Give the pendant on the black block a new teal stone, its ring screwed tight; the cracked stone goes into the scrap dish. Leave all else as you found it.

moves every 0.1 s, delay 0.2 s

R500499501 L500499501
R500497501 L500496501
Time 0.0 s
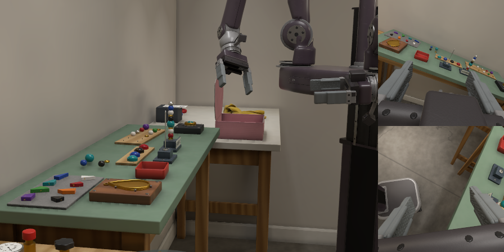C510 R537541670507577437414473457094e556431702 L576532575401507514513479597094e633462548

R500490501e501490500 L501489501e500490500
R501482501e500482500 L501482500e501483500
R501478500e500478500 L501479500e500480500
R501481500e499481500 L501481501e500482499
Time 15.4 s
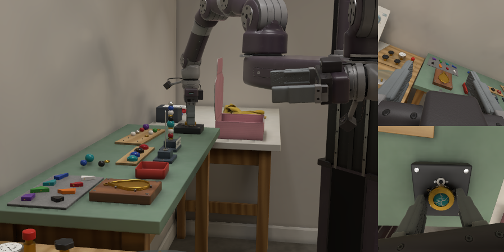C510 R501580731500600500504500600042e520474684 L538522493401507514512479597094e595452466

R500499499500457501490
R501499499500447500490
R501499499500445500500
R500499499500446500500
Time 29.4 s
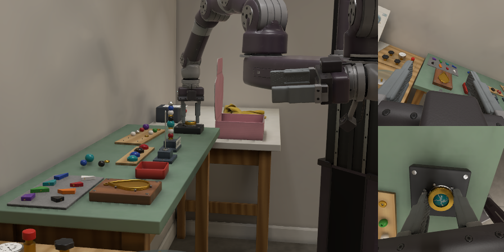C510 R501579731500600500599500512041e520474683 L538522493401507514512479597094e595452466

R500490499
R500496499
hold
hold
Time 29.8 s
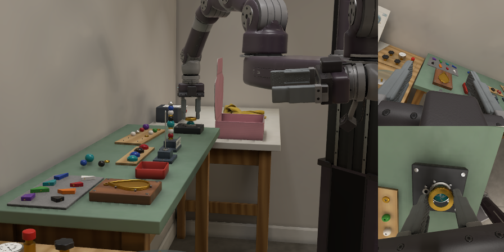C510 R501575731500600500599500512041e521471683 L538522493401507514512479597094e595452466

R502494490500499500500
R504490479500498500500
R506493468500497500500
R507499462
R506506464499498500500
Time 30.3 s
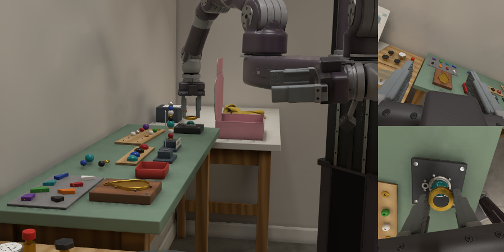C510 R502573726500600501599500514041e521464680 L538522493401507514512479597094e595452466

R505512471499498500500
R504518482
R502521492
R500520497
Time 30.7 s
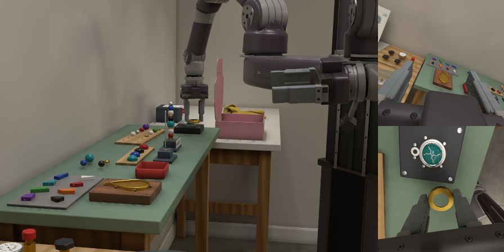C510 R505577712500600500599500517041e520461677 L538522493401507514512479597094e595452466

R500516499
R501512499
R500508500501500500512
hold
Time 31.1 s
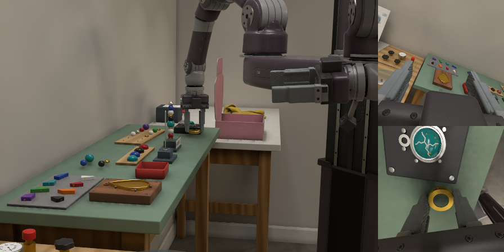C510 R505585711501600500599500517041e519468678 L538522493401507514512479597094e595452466

hold
hold
R501499499
hold
hold
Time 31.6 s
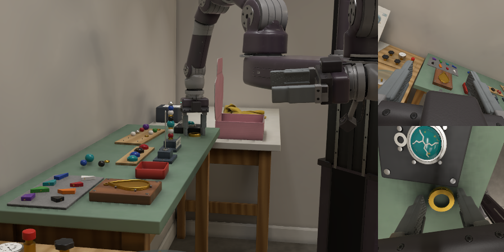C510 R505587711501600500599499517053e519469678 L538522493401507514512479597094e595452466

hold
R500488501503501501500
R500476503507502501518
R500470507512504501500
R499470513515506501500
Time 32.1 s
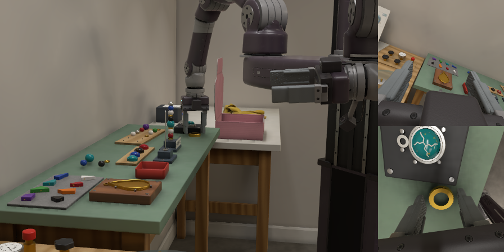C510 R505582712500600505599499515065e520463677 L538522493401507514512479597094e595452466

R497474521516506501500
R495479527517506501500
R494484532517506501500
R495486533517506501500
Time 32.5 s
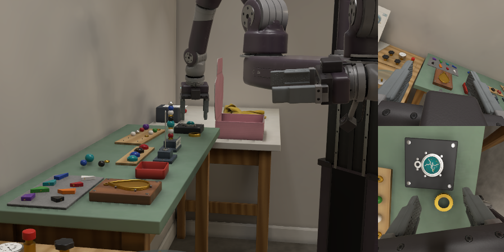C510 R504571720499596529600499506071e521457670 L538522493401507514512479597094e595452466

R496488530515506501500
R497490524512505501500
R499495513507503500500
R500498505503501500500
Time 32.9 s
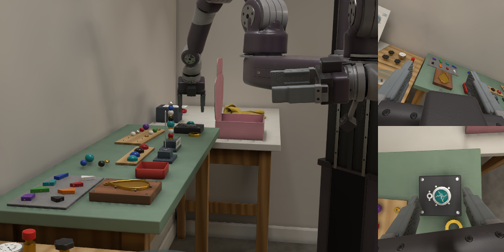C510 R501566733501588548600500498071e522463664 L538522493401507514512479597094e595452466

R500499501
hold
R500500499500500500470
R500508499
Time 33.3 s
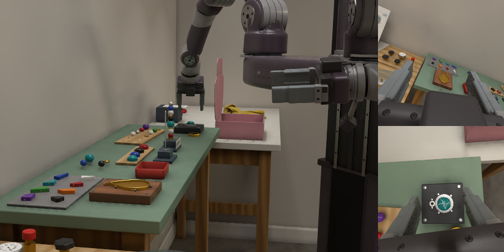C510 R501566734501587550600500497071e522464664 L538522493401507514512479597094e595452466

R500516499
R500518500
R500516500
R500514499
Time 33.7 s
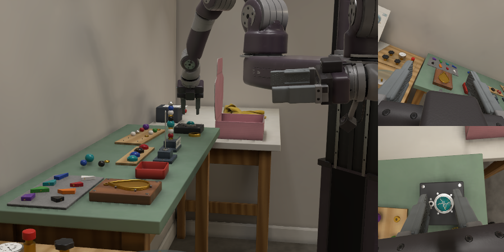C510 R501572734501587550600500497041e522469664 L538522493401507514512479597094e595452466

R500512499
R501508499
R501506499
R500503500
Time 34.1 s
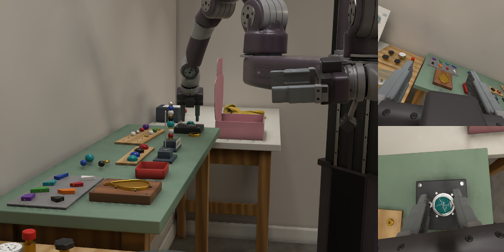C510 R501577734501587550600500497041e522474665 L538522493401507514512479597094e595452466

hold
hold
R501499499500500500482
hold
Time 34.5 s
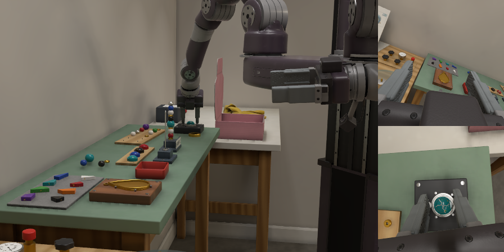C510 R501578734501587550600500497041e521475665 L538522493401507514512479597094e595452466

hold
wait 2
R500499500501500500494
hold
R500499499500500500500
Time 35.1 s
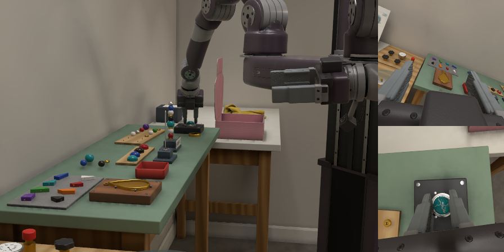C510 R501578734501587550600500497029e522475665 L538522493401507514512479597094e595452466

hold
hold
R501492500
R500484499
R500475494
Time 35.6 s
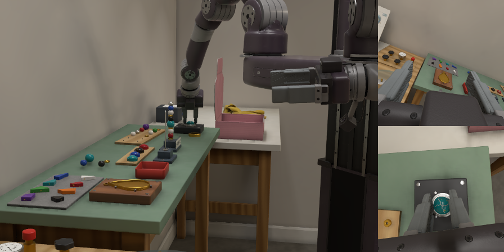C510 R501578734502587550600500497029e522474664 L538522493401507514512479597094e595452466

R499469488
R498462481500499500500
R497457474499497500500
R496456470499493499500
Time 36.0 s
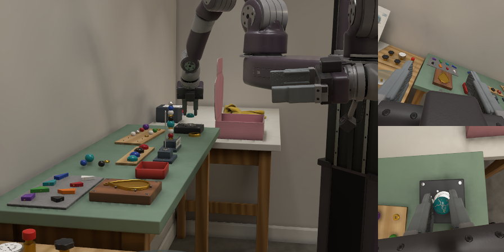C510 R501566731501586550600500498029e523462659 L538522493401507514512479597094e595452466

R494457467499488499500
R494460462499486499500
R493464457498486499500
R492474452498486499500
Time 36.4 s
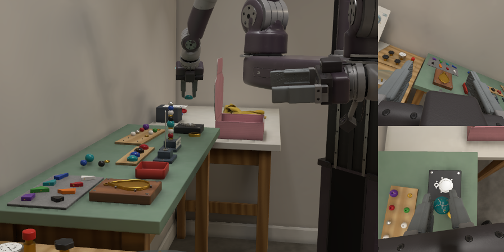C510 R498547717495586550599500511029e527444647 L538522493401507514512479597094e595452466

R491483448499486500500
R490492445499486500500e511484469 Le500500501
R490498444498486499500
R489501444498486500500
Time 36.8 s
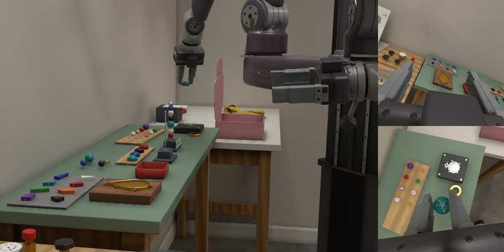C510 R495537697485586548595499531029e533433632 L538522493401507514512479597094e595452466

R489502444499486500500
R489502443499486500500
R489501443498485500500
R490500443498485500500
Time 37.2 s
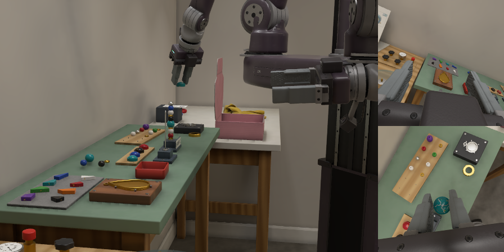C510 R490537672477587544587498550029e532426624 L538522493401507514512479597094e595452466

R490500443498486500500
R490501443498486500500
R490501442498485500500
R490500442498485500500
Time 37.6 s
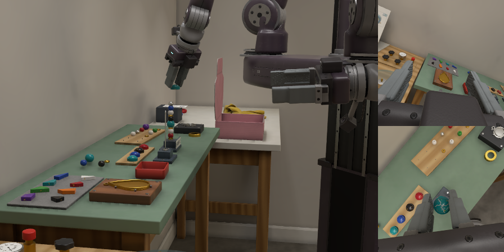C510 R486537647469588537575498567029e531423617 L538522493401507514512479597094e595452466

R490499443499486500500
R491500442498486499500
R490502442498485499500
R491507443498485500500
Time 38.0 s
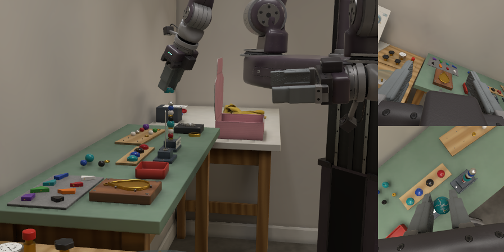C510 R482537622463588530559498580029e528421608 L538522493401507514512479597094e595452466

R491514446498485500500
R492525450498486500500
R493534456498486500500
R494541461498485500500
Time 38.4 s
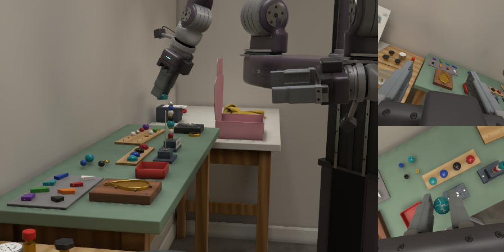C510 R478541599458588521541498591029e523427596 L538522492401507514512479597094e595452466

R495544466498485499500
R496544468499486499500
R497540470499487500500
R498533476498489500500
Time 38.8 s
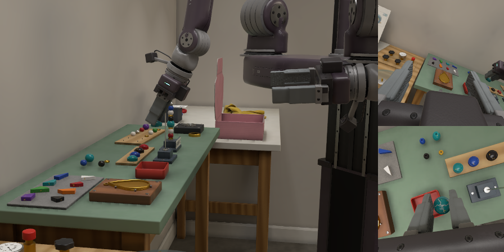C510 R475560583456589511522499598029e517444586 L538522492401507514512479597094e595452466

R499524483498492500500
R500513492
R501504498499498500500
hold
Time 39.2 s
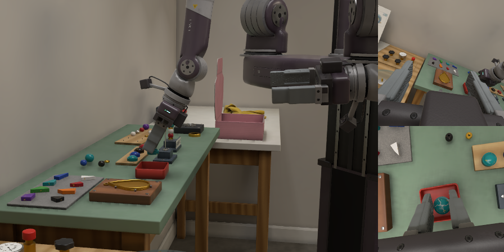C510 R474573573455589504508499600029e515455582 L538522492401507514512478597094e595452466

hold
hold
hold
R500500502
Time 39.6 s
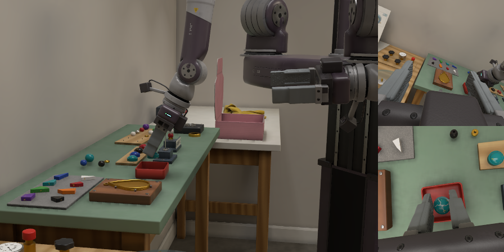C510 R474573573455589503507500600029e515455583 L538522492401507514512478597094e595452466

R500500503
hold
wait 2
R502509500
R504519499
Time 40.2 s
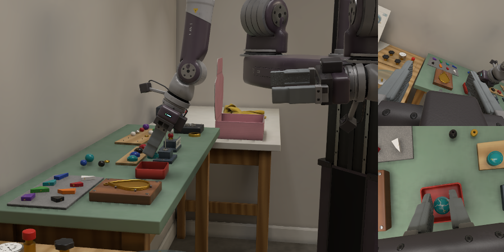C510 R474573573455589503507500600029e515455583 L538522492401507514512479597094e595452466

R503520499
R502517500
R501513501e496512496
R501509502500500500510e494508495
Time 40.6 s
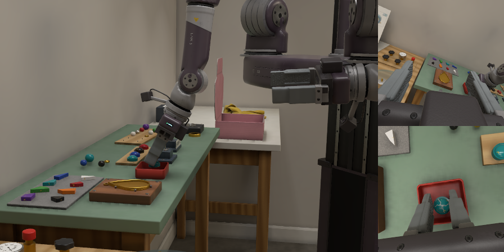C510 R475581573455589503507500600029e514462581 L538522492401507514512478597094e595452466

R501504502500500500507e496504497
hold
R500499501
hold
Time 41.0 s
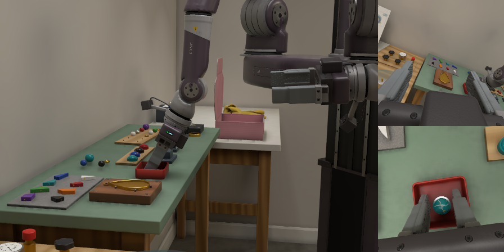C510 R475584573455589504507500600036e513465580 L538522492401507514512478597094e595452466

hold
R500483501
R500468502500501500500
R498466508500508500500
R495472515500515500524
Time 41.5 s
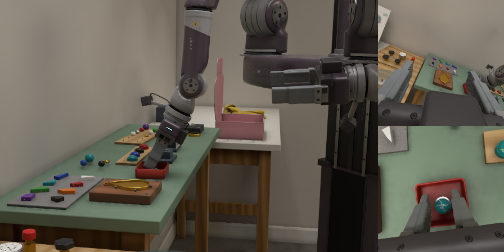C510 R475577573455589504508500600036e514458581 L537522492401507514512478597094e595452466

R490484522500518500500
R486495528500519500500
R485500532500520500500
R485501532500520500500
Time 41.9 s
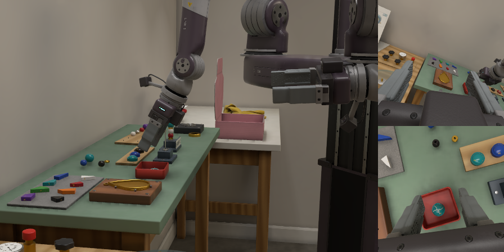C510 R471570581457589514532500595060e511451583 L538522492401506514512478597094e595452466

R486501532501519500500
R487502532501519500500
R487502531500520500500
R487501530500519501500
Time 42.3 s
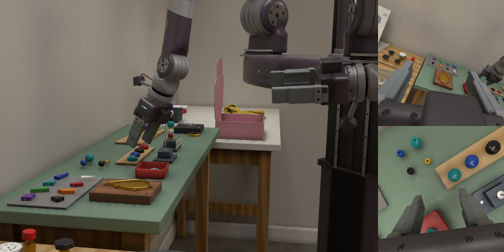C510 R465571595463589526558500582060e503452588 L538522492401507514512479597094e595452466

R488501528501517501500
R490501523501514500500
R495500514500509500500
R499500505
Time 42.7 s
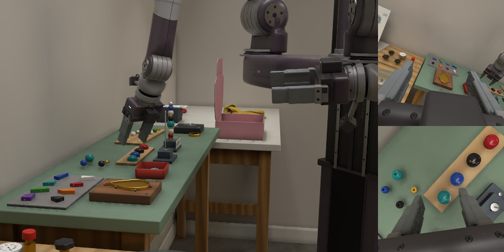C510 R459572606471589535576500565060e496454592 L538522492401507514512479597094e595452466

hold
hold
hold
hold
